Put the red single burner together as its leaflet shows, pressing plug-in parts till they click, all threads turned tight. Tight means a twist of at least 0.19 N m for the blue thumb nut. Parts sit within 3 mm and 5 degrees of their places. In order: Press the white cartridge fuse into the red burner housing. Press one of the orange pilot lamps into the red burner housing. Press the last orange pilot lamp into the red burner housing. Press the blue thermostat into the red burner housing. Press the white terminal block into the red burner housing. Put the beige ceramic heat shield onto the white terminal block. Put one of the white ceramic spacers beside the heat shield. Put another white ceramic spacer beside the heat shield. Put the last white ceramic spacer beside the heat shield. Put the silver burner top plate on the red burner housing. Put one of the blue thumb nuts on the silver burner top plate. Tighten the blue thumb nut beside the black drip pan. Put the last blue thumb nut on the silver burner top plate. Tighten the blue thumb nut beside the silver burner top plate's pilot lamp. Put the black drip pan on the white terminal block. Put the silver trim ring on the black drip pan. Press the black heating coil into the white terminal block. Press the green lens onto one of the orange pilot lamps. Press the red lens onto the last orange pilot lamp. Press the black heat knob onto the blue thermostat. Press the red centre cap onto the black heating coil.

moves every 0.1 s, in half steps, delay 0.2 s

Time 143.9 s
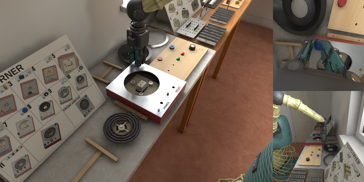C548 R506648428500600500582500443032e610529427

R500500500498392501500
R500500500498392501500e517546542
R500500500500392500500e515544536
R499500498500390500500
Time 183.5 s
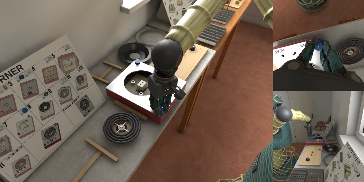C548 R526648361500600500406500466022e605560447

R497500500502610499500
R497500500503610500500e500458474
R497500500501610502500
R497500500501610502500e504456472
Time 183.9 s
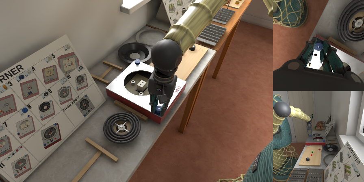C548 R526648361501600500411501545022e606552443

R496500498501610502500
R496500498503608500500e500452467
R496500498503610500500
R496500498501610502500e501448459
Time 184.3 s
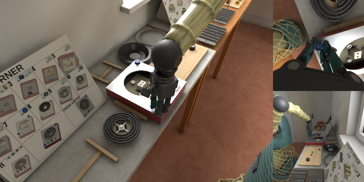C548 R526648361500600500470500595022e607543437

R496500498501610502500
R496500498501610502500e501444449
R496500498503610500500
R498500497503610500500e498442438
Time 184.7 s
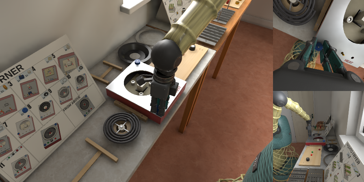C548 R526648361500600500557500582022e607529426

R498500497503610500500
R498500497500610500500e495440425
R498500497500610500500e493442419
R498500497502610499500e491444413
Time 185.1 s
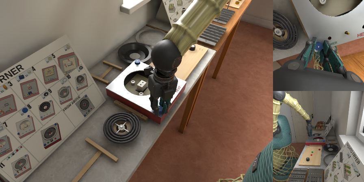C548 R526648361500600500599500515022e607517412

R498500497502610499500e491448406
R498500497502608499500e488450403
R498500497503600500500e488456406
R498500497503588500500
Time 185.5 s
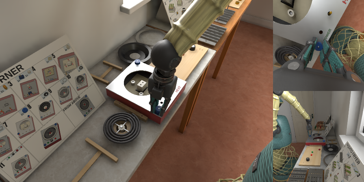C548 R526648362501600499579499439022e606506394

R498502494502574499500e488468409
R498500494500546500500
hold
hold
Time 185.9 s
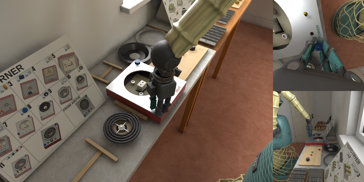C548 R526648362501600500541500409022e604501381

R500500500500500500500
hold
hold
hold
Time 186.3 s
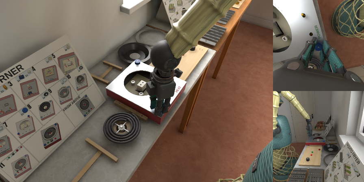C548 R526648362501600500538500407022e604500378

R499500498501454502510e505512539
R499500496501408502500
R499502498498390501500e510540598
R498500501498388501500e510550605
R498500501500390500500e508554602
